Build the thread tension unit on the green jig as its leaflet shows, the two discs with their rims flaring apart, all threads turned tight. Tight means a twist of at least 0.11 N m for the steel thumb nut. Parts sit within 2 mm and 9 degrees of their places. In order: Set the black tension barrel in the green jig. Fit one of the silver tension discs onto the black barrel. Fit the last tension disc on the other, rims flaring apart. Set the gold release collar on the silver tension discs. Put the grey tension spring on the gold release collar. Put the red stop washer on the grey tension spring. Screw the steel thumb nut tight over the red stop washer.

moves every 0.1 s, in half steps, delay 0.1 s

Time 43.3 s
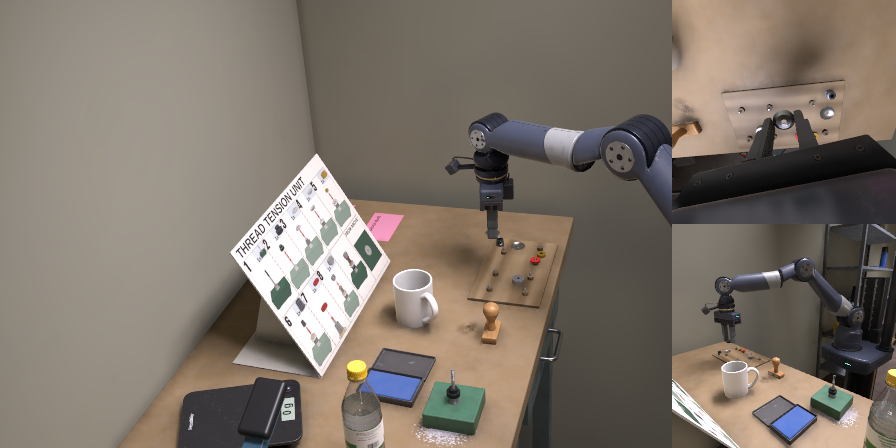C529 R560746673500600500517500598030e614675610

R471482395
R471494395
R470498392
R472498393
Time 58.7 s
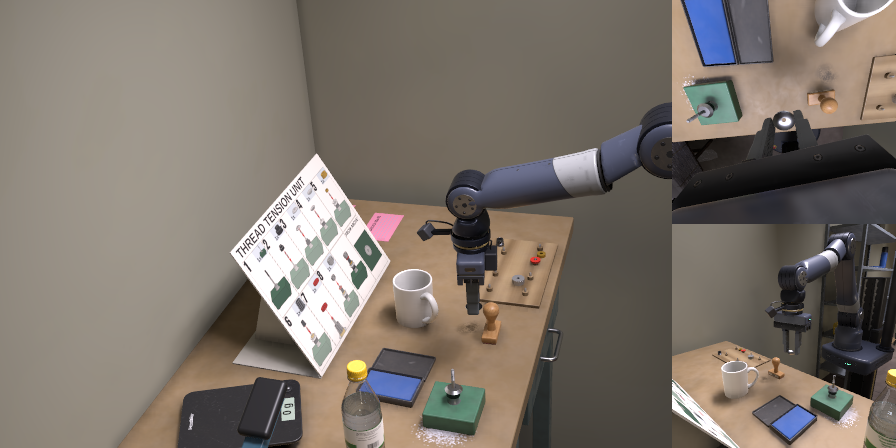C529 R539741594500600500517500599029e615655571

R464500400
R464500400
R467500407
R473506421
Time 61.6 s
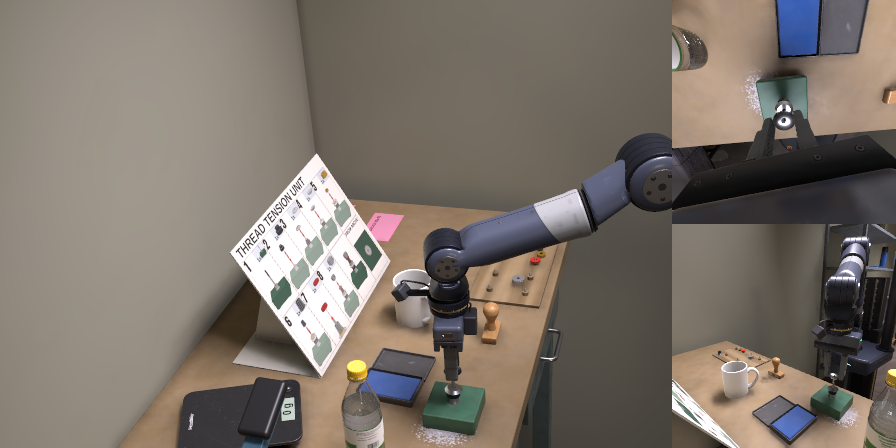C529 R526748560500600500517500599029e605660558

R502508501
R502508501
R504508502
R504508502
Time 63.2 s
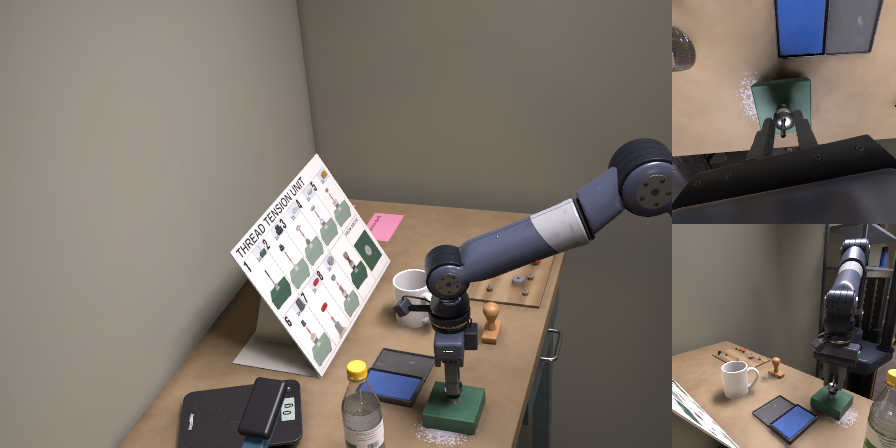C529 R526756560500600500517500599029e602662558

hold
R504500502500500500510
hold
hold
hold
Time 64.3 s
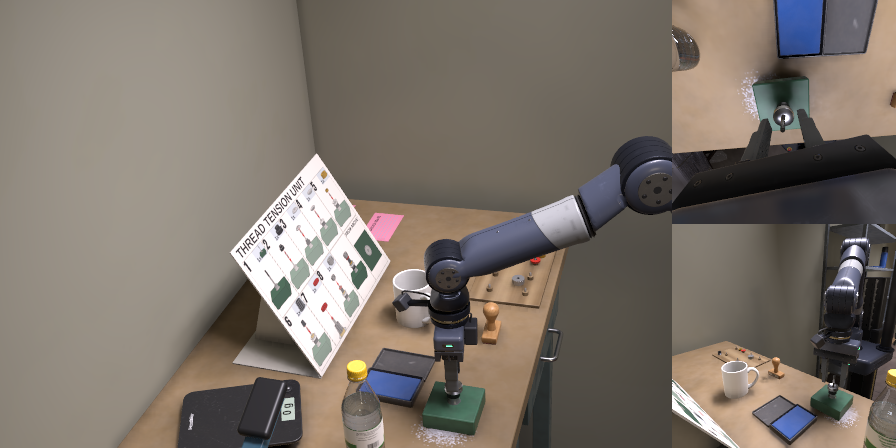C529 R526752560500600500517500599038e604661558

R529448553500486500500
R541474582500482500500
R550490595500480500500
R550496595500478500500
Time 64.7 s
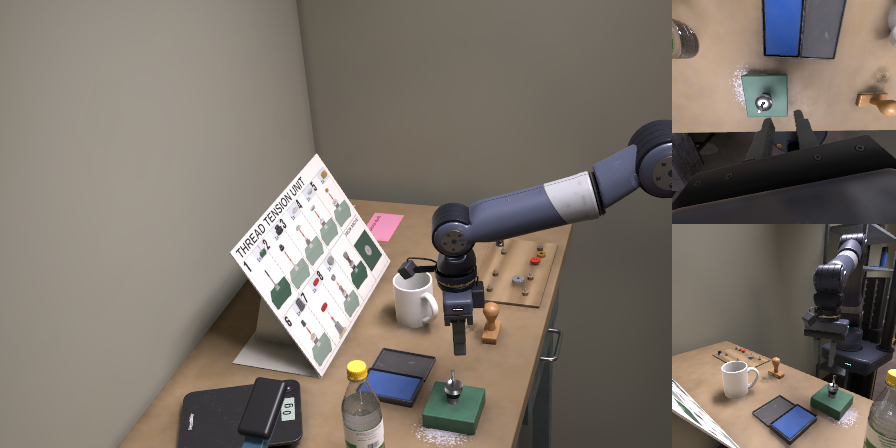C529 R532741571500600500506500600030e611656562

R550498595500478500500
R550498595500480500500
R550498595502480501500
R550498595502480501500
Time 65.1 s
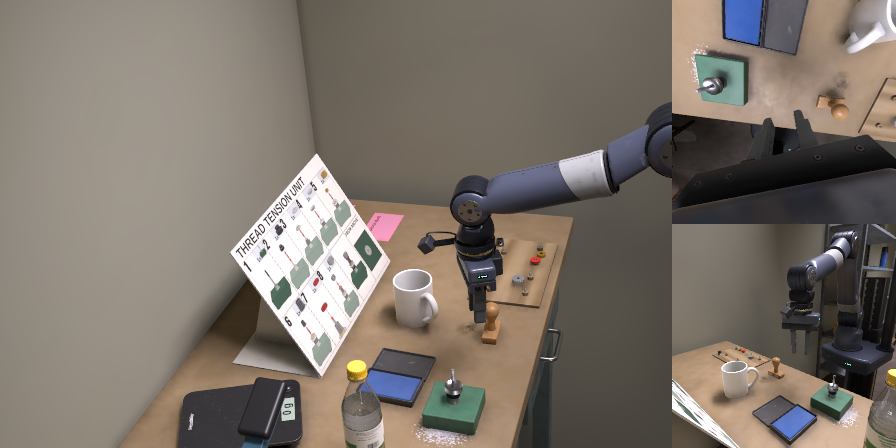C529 R542741592500600499490501599030e617653569

R552498596500478500500
R552500596500478500500
R548500594501480498500
R550498595501480498500
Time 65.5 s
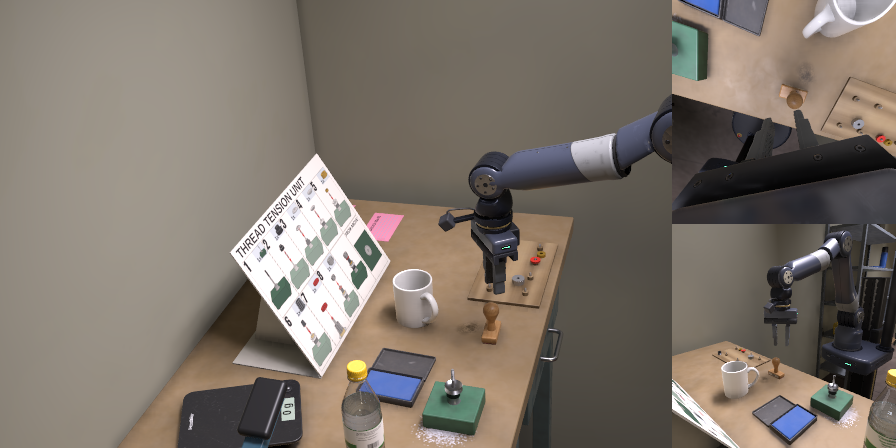C529 R553741613499600499474500596030e622652576

R548498594502480501500
R550498595502480501500
R550500595500478500500
R548500594500478500500
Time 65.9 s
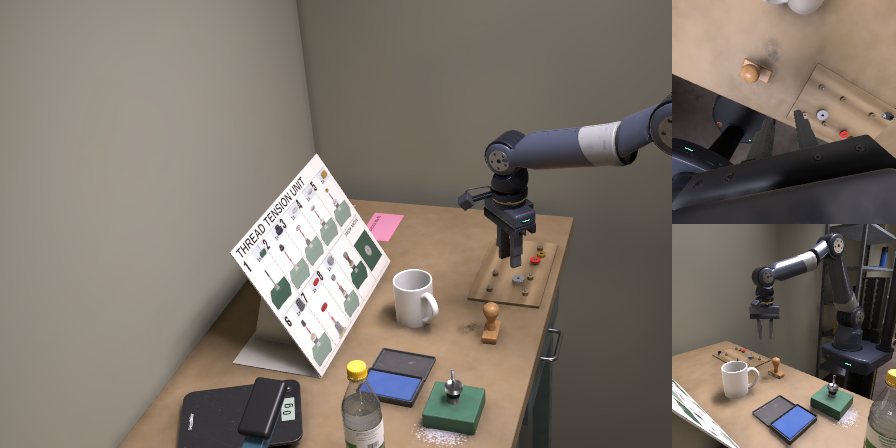C529 R564741634500600500459500591030e625653585

R550500595502480501500
R549500593502480501500
R550500595500480500500
R549502593501480498500
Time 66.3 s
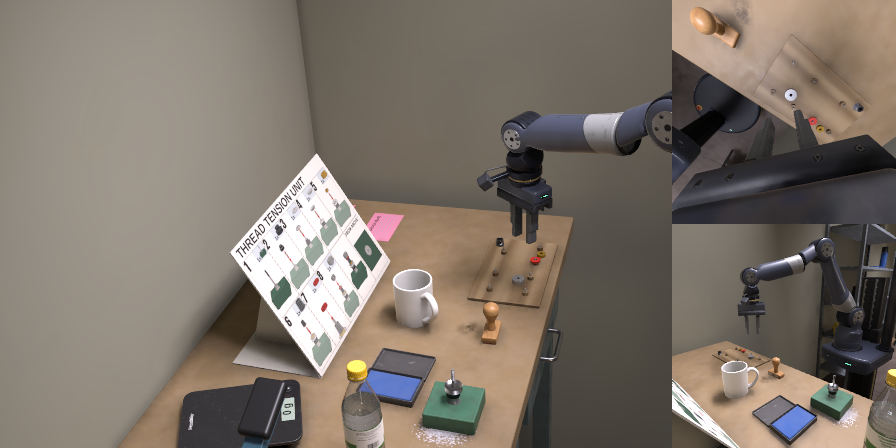C529 R575741655499600500445500583030e627656595

R547512592503480499500
R545528584502480501500
R535558563502478501500
R523582539502480501500
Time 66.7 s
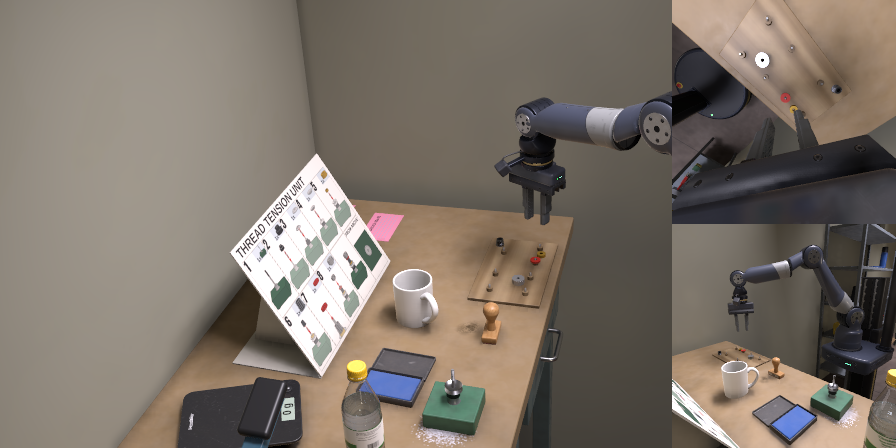C529 R585744675500600499433500574030e629663607

R510580516500484500500
R503564504500488500500
R501542498502494501500
R502524496
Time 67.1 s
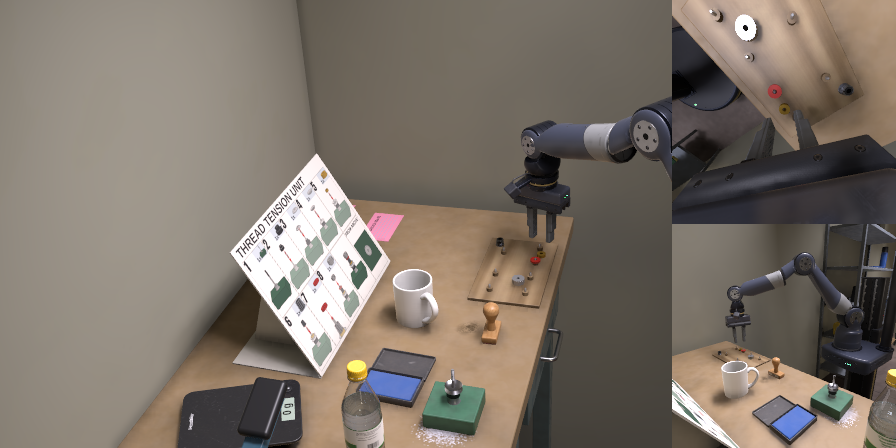C529 R588760680500600499424500564030e627670614

R501510498
hold
hold
hold
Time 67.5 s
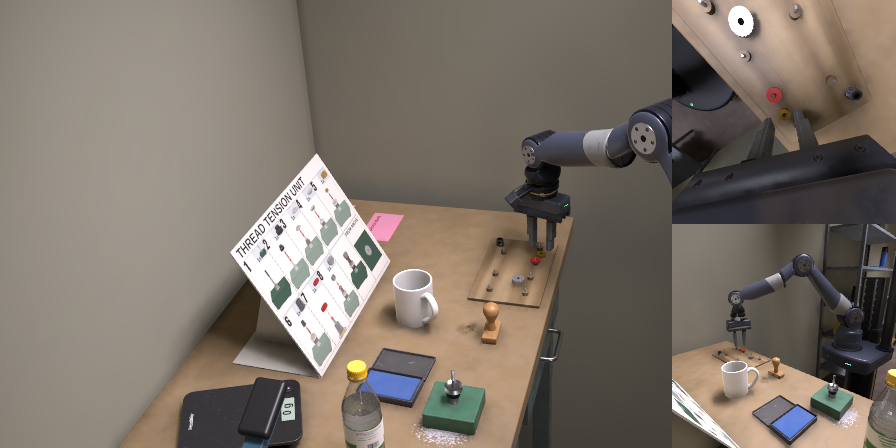C529 R588764680500600500423500564030e627671614

hold
hold
R502498496
R500498496
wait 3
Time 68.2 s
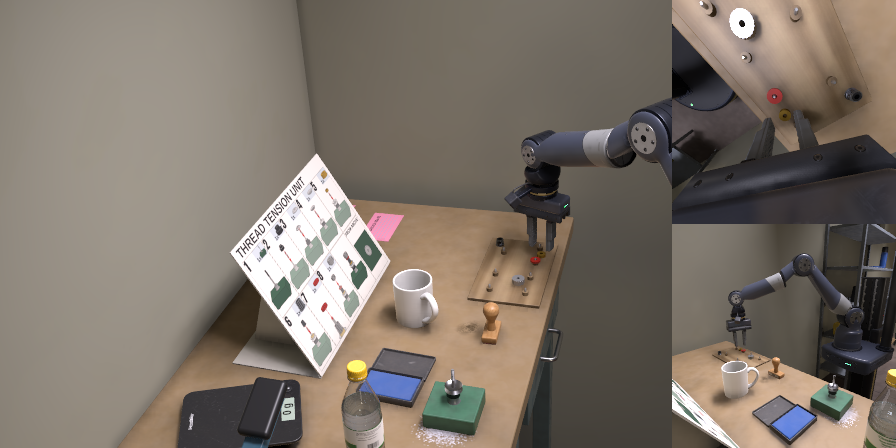C529 R588764680500600500423500564030e627671614

R503506499
R502514501
R502518501
R500518500
R501512498
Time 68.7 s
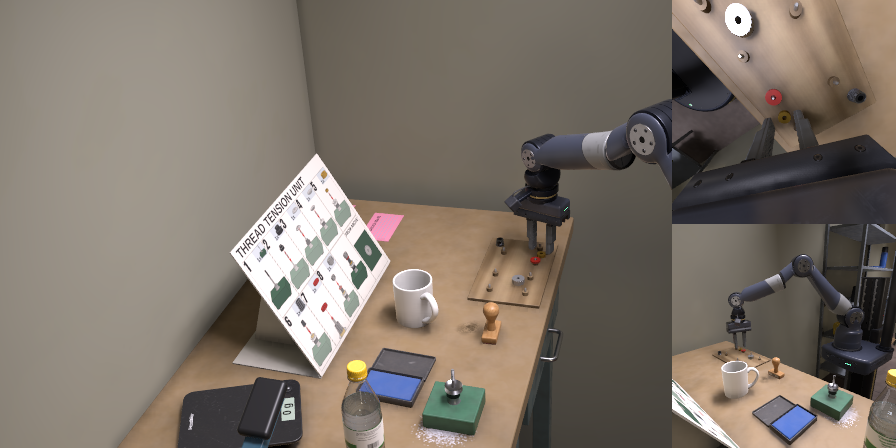C529 R588767680500600500423500564030e626672615

R501506498
R503502499
hold
hold
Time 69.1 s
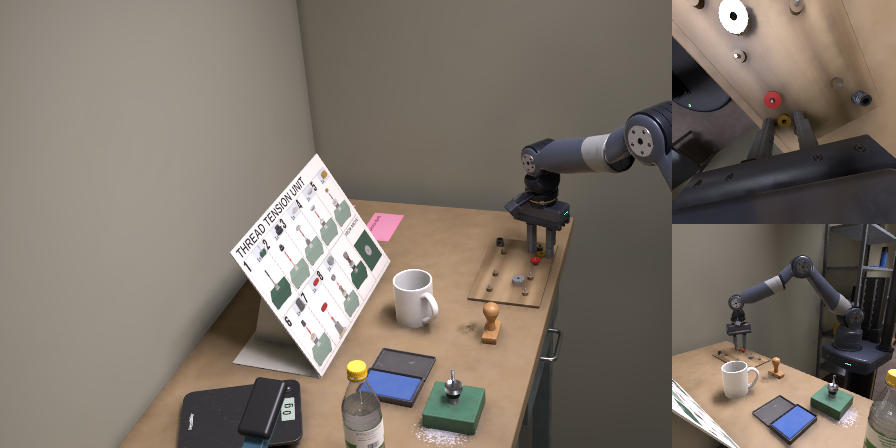C529 R588769680500600500423500564030e626672616

R501498498500500500481
hold
hold
R501500498
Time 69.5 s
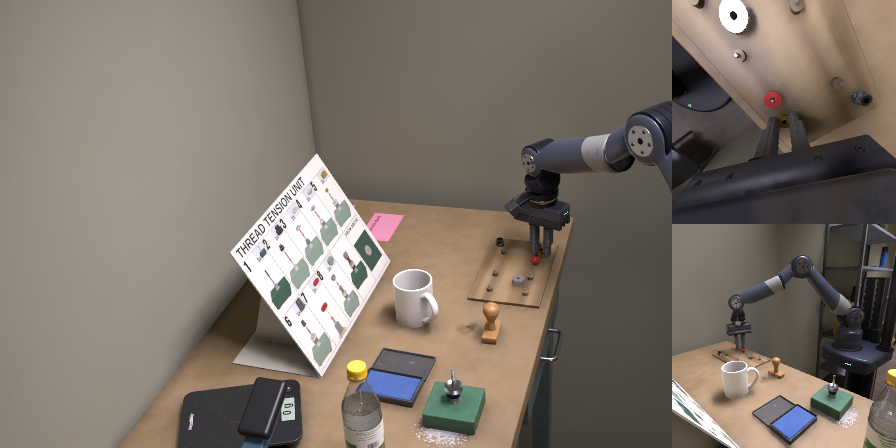C529 R588769680500600500423500564017e626672616

hold
R501500498500500500493
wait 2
R501480498
R501458498
R500432500500504500500
R499416497500510500500
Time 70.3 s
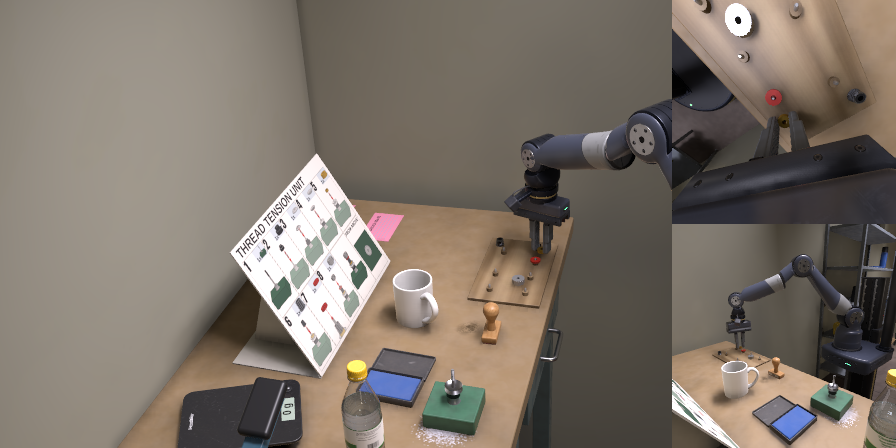C529 R588765680500600500423500564017e626671614

R493404483500516500500
R483406462500522500500
R469430434500522500500
R457462413500522500500
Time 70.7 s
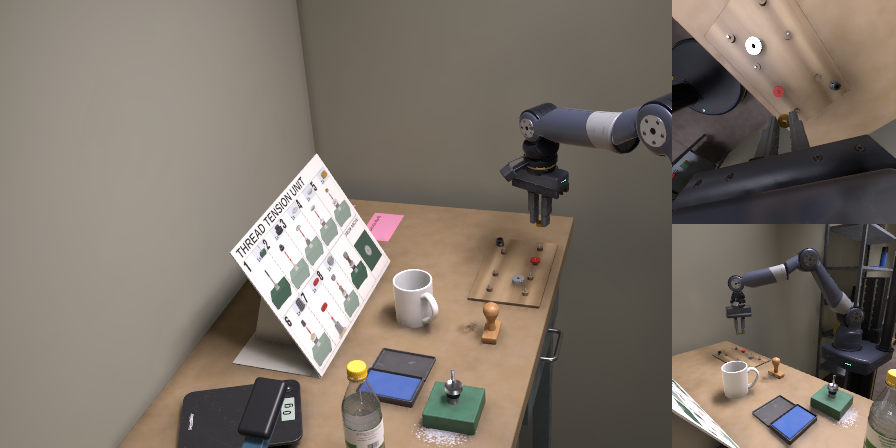C529 R586745676500600500431500573017e629664608

R454484402498522499500
R451494398498522499500
R452498401500522500500
R451498398500524500500
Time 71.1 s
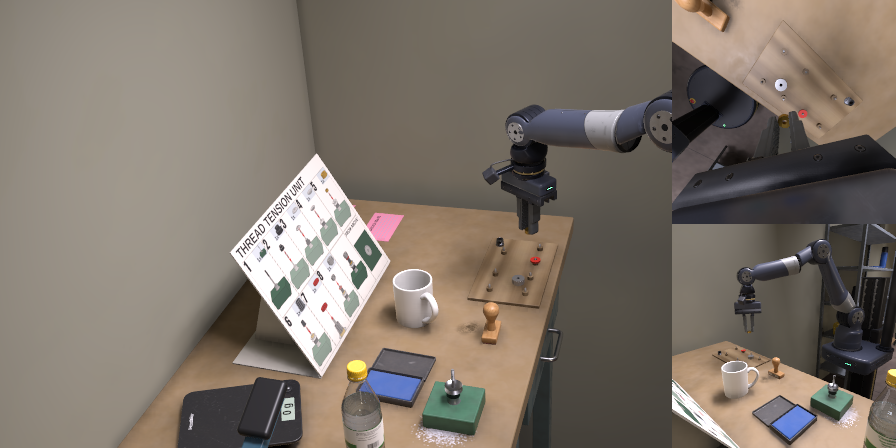C529 R576740656500600500444500583017e627657595

R451498398500524500500
R452500401498522499500
R452500401497522501500
R451500398499522502500
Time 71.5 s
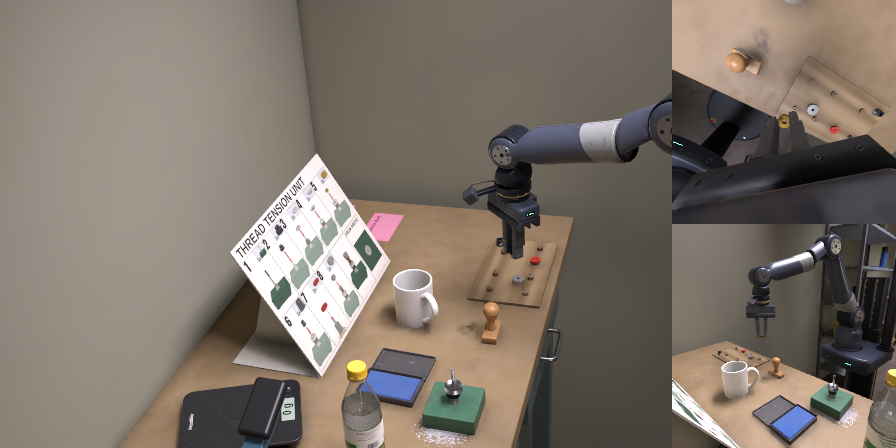C529 R564740634501600501460500592017e625653585

R451498398500522500500
R452498401500522500500
R454498402499522502500
R454498402497522501500
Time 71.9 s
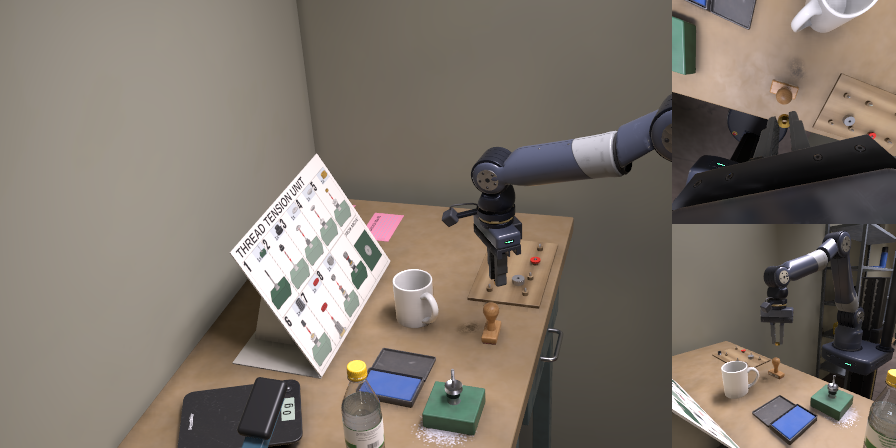C529 R553741612500600501476499597017e622652576

R454498402498522499500
R452500401500524500500
R452500401499522502500
R452500401499522502500
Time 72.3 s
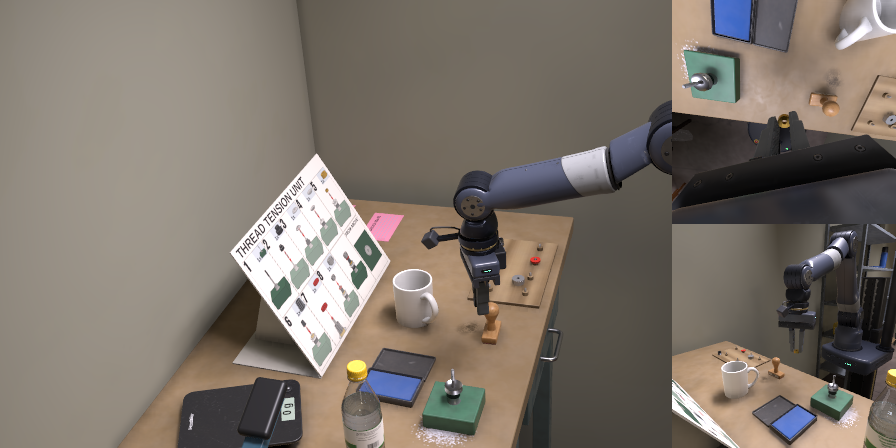C529 R542741591500600501494499600017e617653568

R452500401500522500500
R455500405500522500500
R462506420499518502500
R474510442497514501500
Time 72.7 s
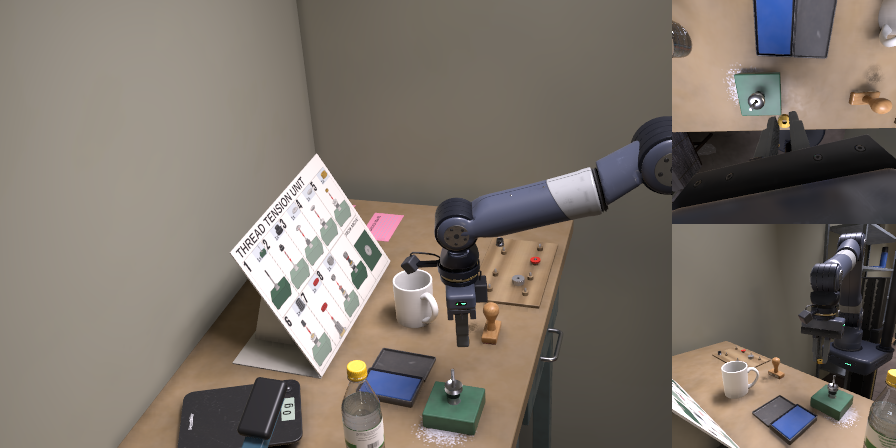C529 R531741569500600501510499599017e610656561

R485512468
R493512483500502500500
R498506495
R502502501
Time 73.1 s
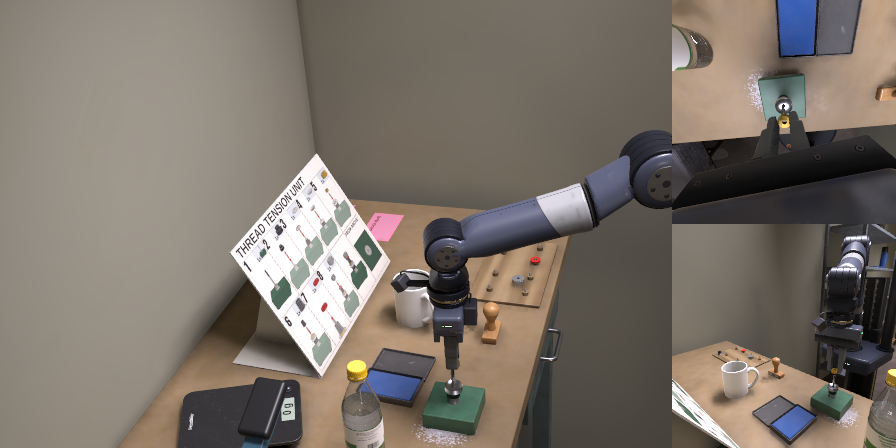C529 R526744560500600500517500599017e606659557

hold
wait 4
R504498502
hold
hold
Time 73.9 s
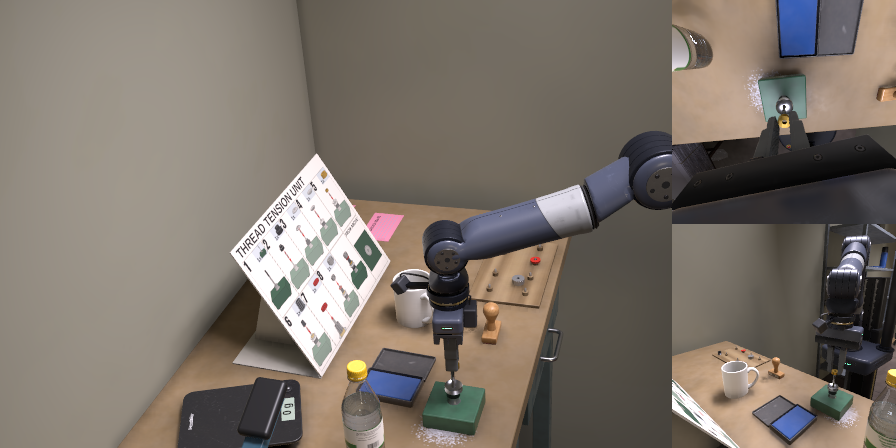C529 R526744560500600500517500599017e606659557

hold
R501500503
R500502504
R498504504
R499504502
R502506501
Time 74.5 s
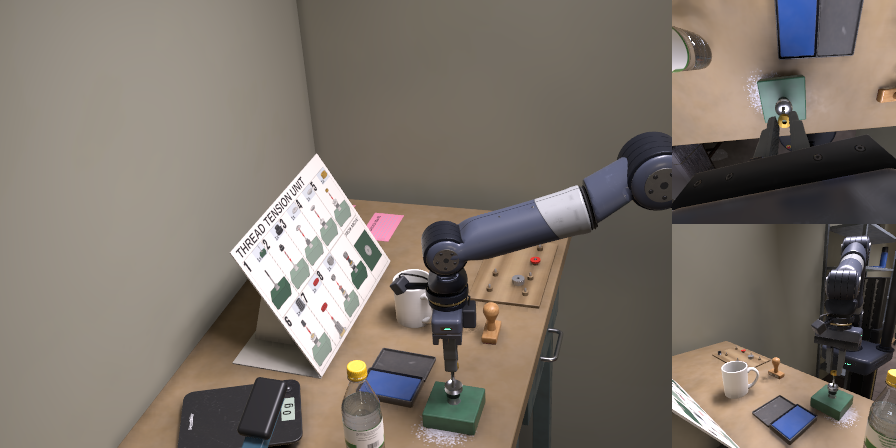C529 R525745561500600500517500599017e605660557

R504508502
R504508502
R504510502
R504508502
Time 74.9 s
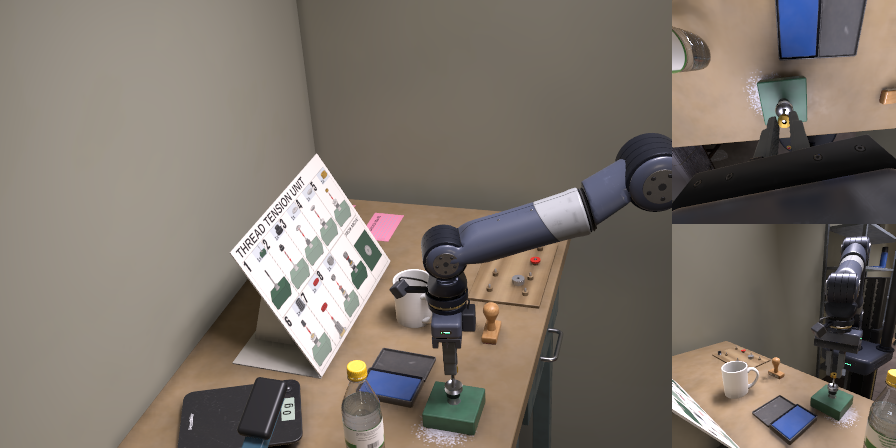C529 R525747560500600500517500599017e604660558

R504508502
R504508502
R504508502
R504510502
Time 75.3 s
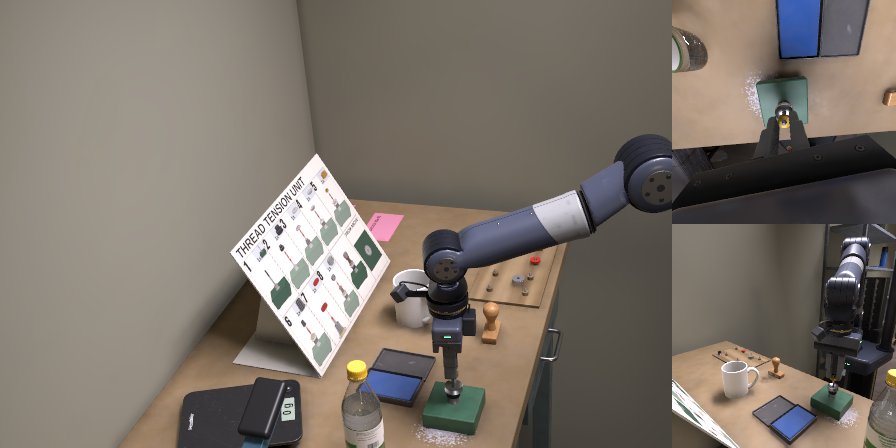C529 R525749560500600500517500599017e604661558

R504510502
R504508502
R504508502
R504510502
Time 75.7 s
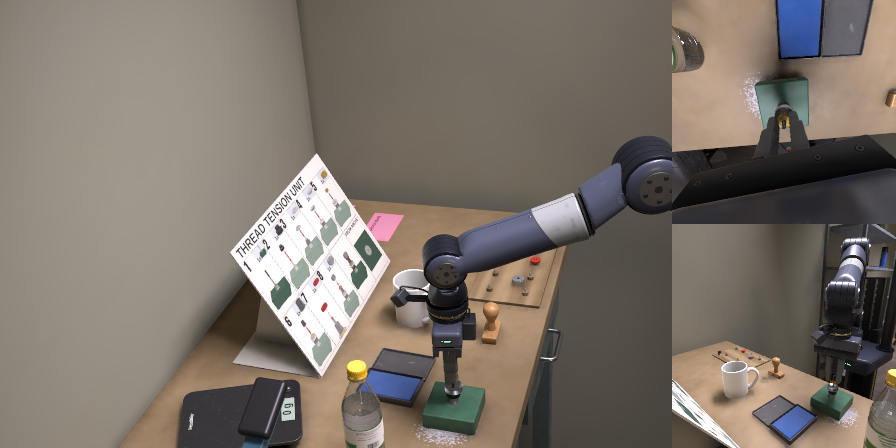C529 R525751560500600500517500599017e603661557

R504510502
R504508502
R504508502
R504506502
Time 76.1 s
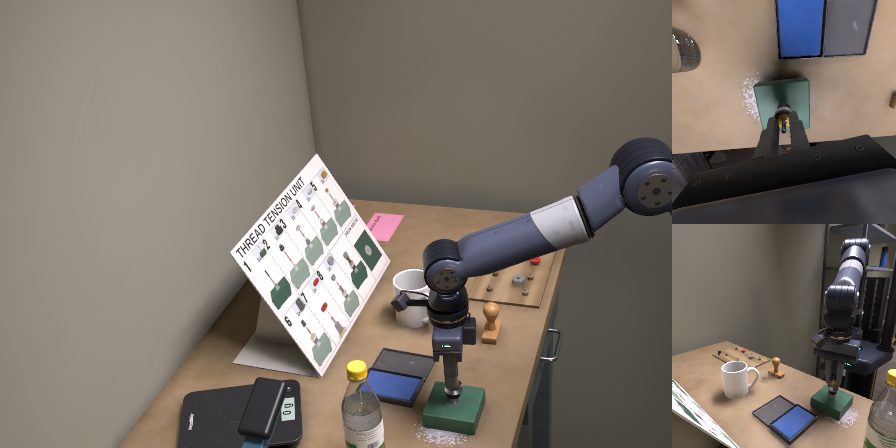C529 R525753560500600500517500599017e603662558

R504504502
R504504502
hold
R504500502
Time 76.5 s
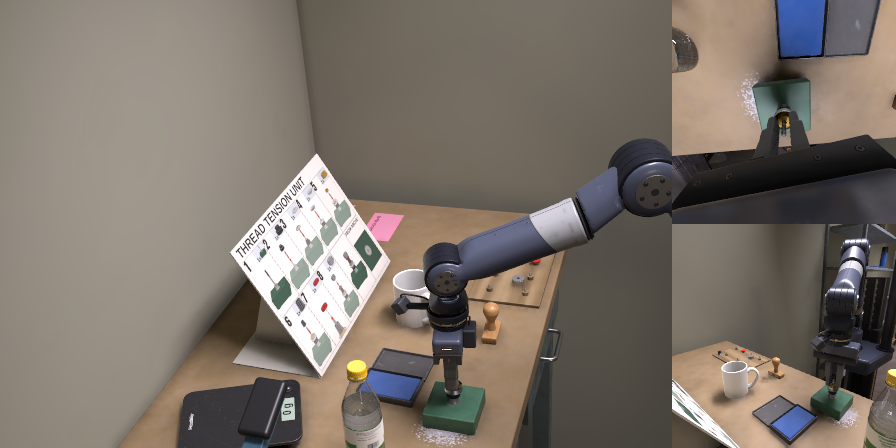C529 R525755560500600500517500599017e602662558

hold
hold
R504500502500500500510
hold
hold
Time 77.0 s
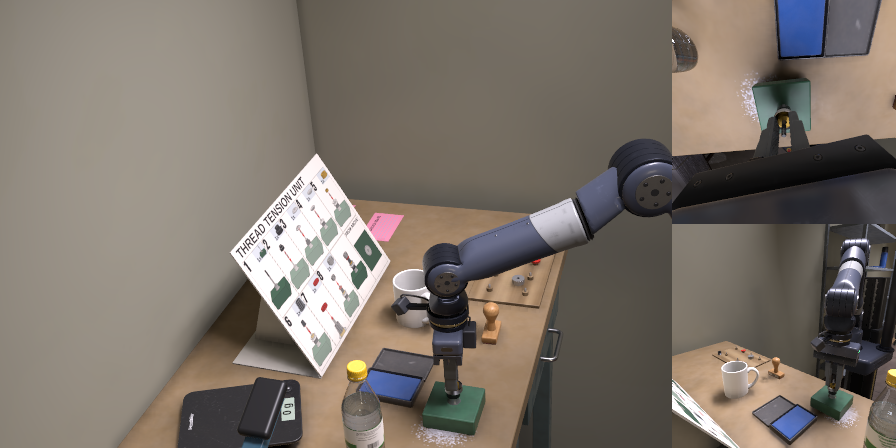C529 R525755560500600500517500599017e602662558

hold
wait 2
R502478501
R501456503499500502503
R503436511
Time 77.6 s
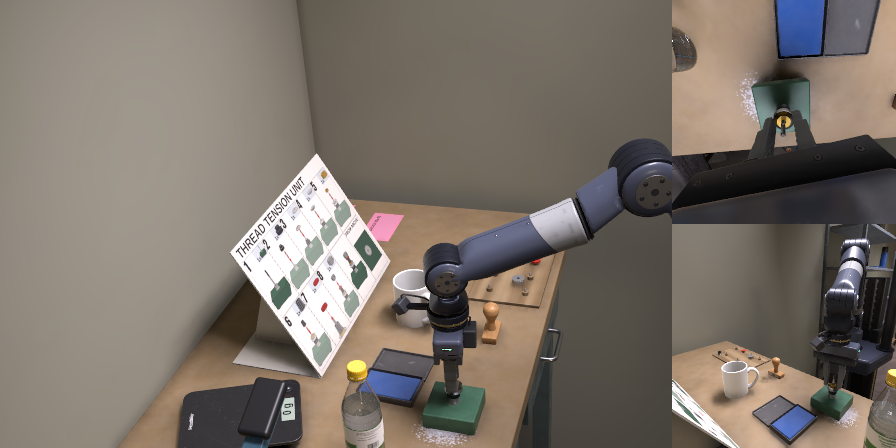C529 R525754561500600500517500599027e602662558

R510430525
R518446557501502503500
R527474583
R530490599501502503500
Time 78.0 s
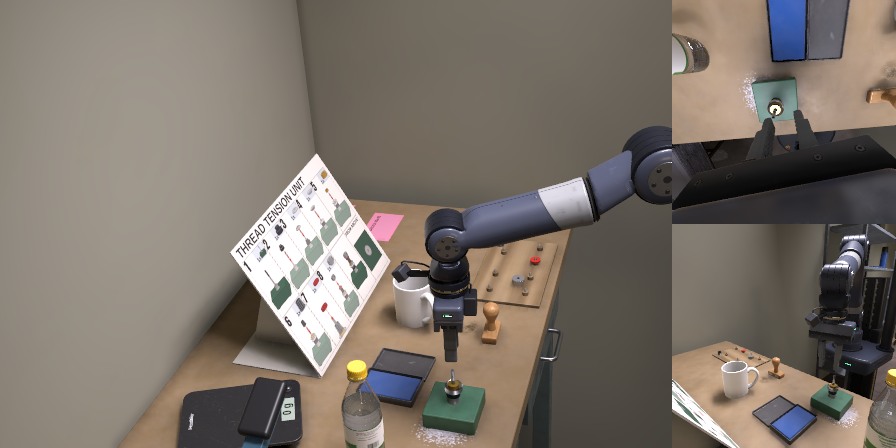C529 R527741567499600500517500598030e608658560

R531496601
R531498601501502503500
R531498601
R532498600501502503500
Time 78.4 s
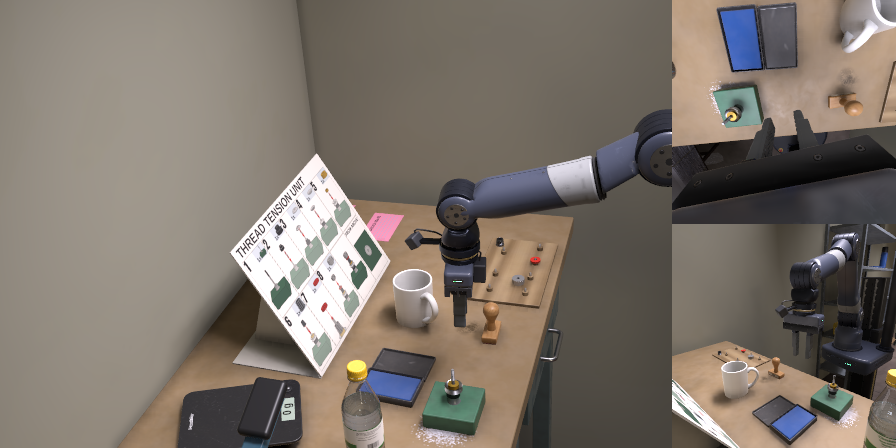C529 R534740589497600500519500598030e613655568

R532500600
R530500599501500503500
R529498601502502505500
R532498600
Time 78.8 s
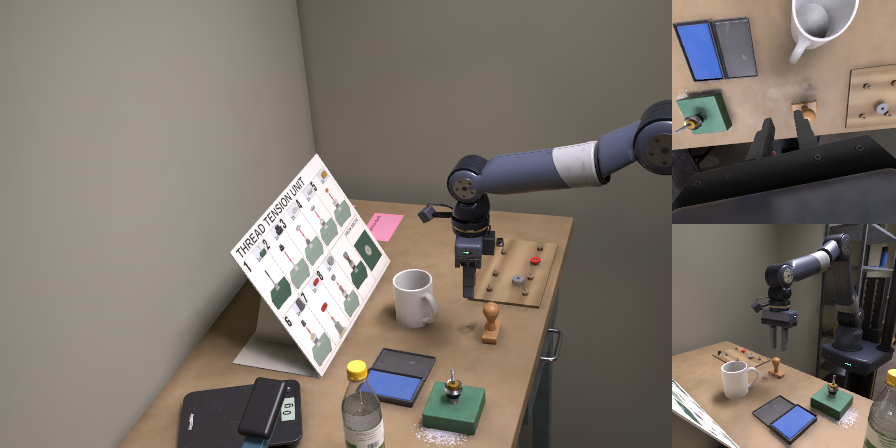C529 R540740611495600500519501598030e616655577

R532498600501502503500
R530500599501502503500
R530500599
R530498599503500504500
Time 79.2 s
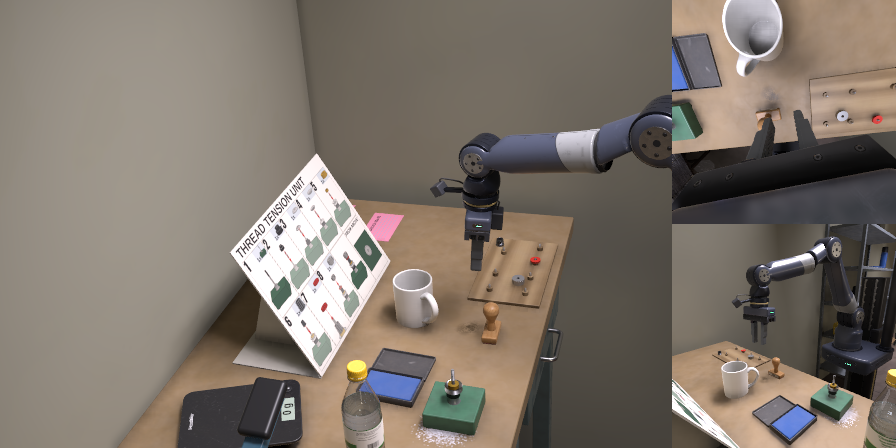C529 R547740633492600501521501598030e618657586

R532500600503502504500
R532500600
R529498601501502503500
R530498599
